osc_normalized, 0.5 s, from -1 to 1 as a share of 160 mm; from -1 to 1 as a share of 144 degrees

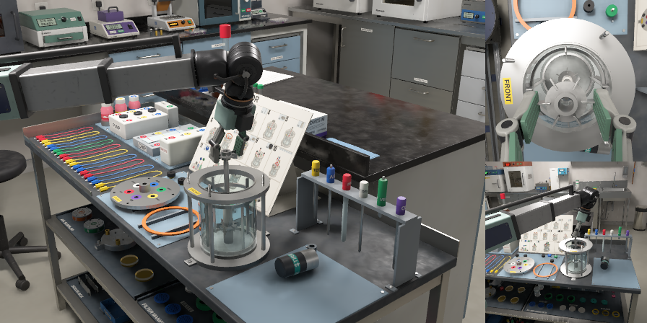R 663 -374 1034, 0 33 -94, 100 0 0, 55. Base. Camera -18 -1361 1501, 55 75 -38, 80 -60 -2

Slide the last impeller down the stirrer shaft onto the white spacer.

[0.001, -0.004, -0.210, 0.000, 0.000, 0.000, 0.05, 0.000, 0.000, 0.000]
